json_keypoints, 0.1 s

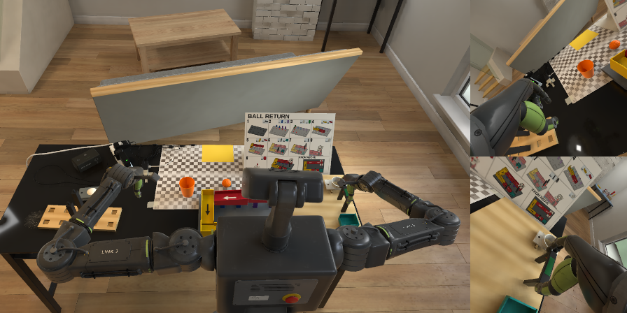R 484 -418 96, -2 -1 -100, 100 1 -2, 71, tips 15 4 125, 24 90 126, 6 90 125, -10 41 64, -21 39 58. L 402 422 227, 1 0 -100, -100 0 -1, 19, tips 15 -23 124, 15 -70 125, 7 -43 74, -10 -40 66, -22 -39 59. Base. Camera -424 151 1247, 70 -6 -71, -4 -100 5
{"right": {"points": [486.3, -416.8, 215.6, 438.5, -418.7, 96.5, 529.8, -418.1, 94.8], "thumb": [15.1, 4.0, 124.6], "index": [23.6, 90.3, 125.6], "middle": [6.1, 90.4, 125.2], "ring": [-9.7, 40.5, 63.8], "little": [-21.0, 39.4, 57.9]}, "left": {"points": [401.6, 422.5, 346.7, 382.9, 422.1, 226.6, 421.8, 422.2, 226.8], "thumb": [14.6, -23.0, 124.3], "index": [15.2, -70.4, 125.1], "middle": [6.7, -43.4, 74.2], "ring": [-10.1, -40.1, 66.0], "little": [-21.8, -39.1, 59.4]}, "base": [0.0, 0.0, 0.000]}

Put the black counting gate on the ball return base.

{"right": {"points": [485.7, -414.3, 230.0, 445.4, -416.1, 110.7, 521.7, -415.6, 109.3], "thumb": [15.8, 18.2, 124.3], "index": [23.3, 84.1, 125.5], "middle": [6.1, 83.1, 124.3], "ring": [-9.7, 40.5, 60.9], "little": [-20.6, 39.3, 56.4]}, "left": {"points": [401.7, 422.6, 346.7, 382.9, 422.1, 226.6, 421.8, 422.2, 226.8], "thumb": [14.7, -23.0, 123.7], "index": [15.3, -70.6, 125.8], "middle": [6.6, -43.4, 74.3], "ring": [-10.2, -40.1, 65.9], "little": [-21.5, -39.0, 59.5]}, "base": [0.0, 0.1, 0.000]}
